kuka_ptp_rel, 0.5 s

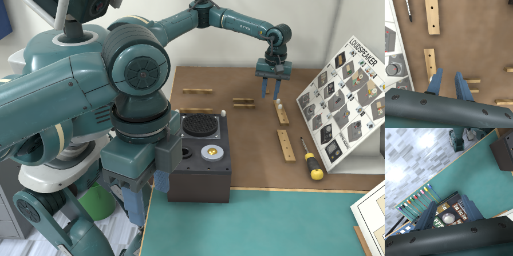R joints 143 61 -114 103 -60 106 45, 382 -311 309, 0 1 -100, 5 100 1, 56. L joints 111 76 -113 97 -85 87 -64, 427 440 98, 0 -1 -100, -100 -9 0, 29. Torso joints 320. Base. Camera 559 -591 656, -31 76 -57, 93 38 0

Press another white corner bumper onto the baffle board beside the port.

L: PTP_REL {A1 -5.09, A2 -4.03, A3 0.47, A4 -17.97, A5 1.56, A6 -3.22, A7 -14.10}
